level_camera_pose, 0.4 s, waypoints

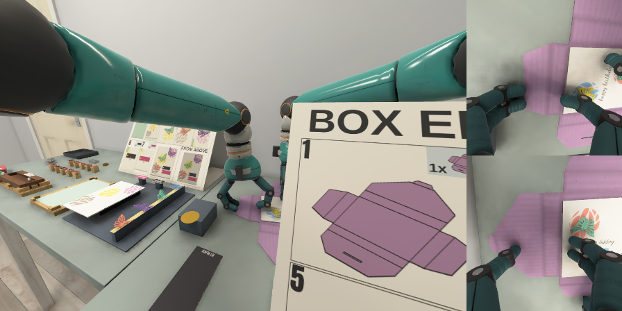R 160 243 431, -2 100 -3, -18 -3 -98, 75, tips 0 -46 146, 12 46 146, -12 45 146. L 40 256 350, 16 99 -3, 97 -16 -21, 47, tips 0 31 129, 12 -33 132, -12 -33 132. Base. Camera 262, 0 30 95, 100 0 0
R540561358498600497482497402075t500500500i500500500m500500500 L510564338516599497597484479047t500500500i500500500m500500500 B500500500

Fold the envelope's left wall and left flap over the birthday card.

R540562358498600498482498402075i500500501m500502501 L512560337517599497596483479032i500505499m500505499
